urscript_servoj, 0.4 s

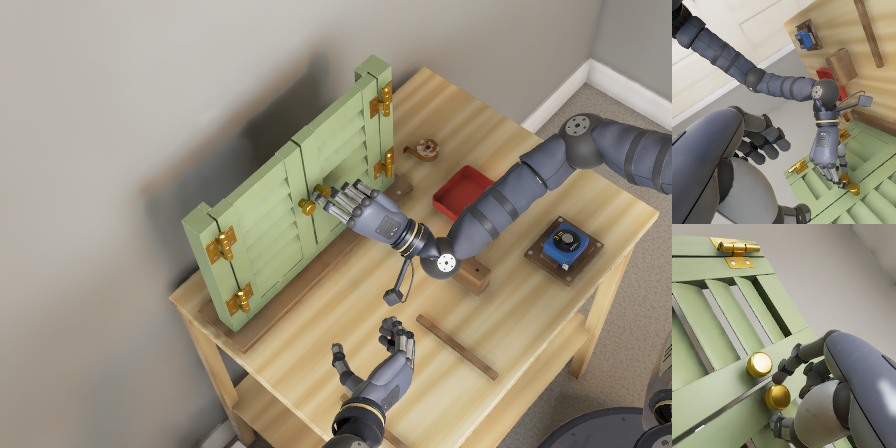R joints 69 17 -99 77 -59 -75 88, 714 -26 212, 97 -24 0, 12 49 86, 14, tips 7 27 124, 23 69 126, 6 45 69, -10 42 62, -22 41 55. L joints 73 79 -63 109 145 -56 -149, 505 228 310, 77 -58 -29, 64 74 22, 55, tips 15 -11 124, 21 -82 125, 4 -82 125, -13 -83 121, -28 -84 109. Torso joints 637. Base. Camera 202 681 1481, 31 -44 -84, -87 -49 -7
servoj([1.1968, 0.2897, -1.7317, 1.3421, -1.0287, -1.3030, 1.5318]) # right
rq_move(217) # right
set_thumb([0.007, 0.027, 0.124]) # right
set_index([0.023, 0.069, 0.126]) # right
set_middle([0.006, 0.045, 0.069]) # right
set_ring([-0.010, 0.042, 0.062]) # right
set_little([-0.022, 0.041, 0.055]) # right
servoj([1.2823, 1.3782, -1.1015, 1.9089, 2.5349, -0.9692, -2.6024]) # left
rq_move(108) # left
set_thumb([0.015, -0.011, 0.124]) # left
set_index([0.021, -0.082, 0.125]) # left
set_middle([0.004, -0.082, 0.125]) # left
set_ring([-0.013, -0.083, 0.121]) # left
set_little([-0.028, -0.084, 0.109]) # left
set_torso([0.637])
set_base([0.000, 0.000, 0.0000])

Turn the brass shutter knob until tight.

rq_move(255) # right
set_thumb([0.010, 0.047, 0.122]) # right
set_index([0.024, 0.050, 0.121]) # right
set_middle([0.006, 0.045, 0.068]) # right
set_index([0.021, -0.081, 0.125]) # left
set_little([-0.028, -0.085, 0.109]) # left
